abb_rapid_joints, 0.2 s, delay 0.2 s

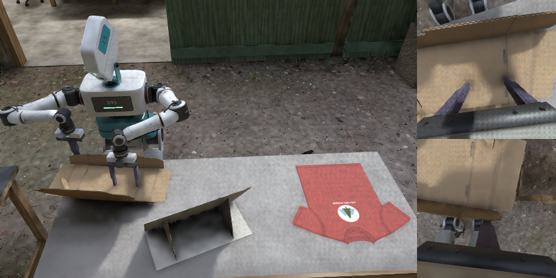R joints 94 56 -80 137 -81 97 88, 311 -195 835, 4 0 -100, -11 -99 0, 0. L joints 107 26 -105 98 -85 76 -115, 496 85 817, 18 -2 -98, 11 99 0, 100. Torso joints 210. Base. Camera 1574 484 2045, -75 1 -66, 3 100 -2
T_ROB_R: MoveAbsJ [94.3,55.7,-80.4,136.7,-81.0,96.9,87.8], vmax, fine, tool0;
T_ROB_R: g_MoveTo 0.0;
T_ROB_L: MoveAbsJ [106.8,26.1,-104.8,98.1,-85.3,76.4,-115.5], vmax, fine, tool0;
T_ROB_L: g_MoveTo 99.9;
Set_torso [210.4];
Set_base [0.0,0.0,0.0];

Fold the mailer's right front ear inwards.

T_ROB_R: MoveAbsJ [93.8,55.3,-80.4,129.9,-82.9,97.9,81.4], vmax, fine, tool0;
T_ROB_R: g_MoveTo 0.3;
T_ROB_L: MoveAbsJ [106.4,26.1,-105.1,98.1,-85.5,76.0,-115.5], vmax, fine, tool0;
T_ROB_L: g_MoveTo 100.0;
Set_base [0.1,0.0,0.0];
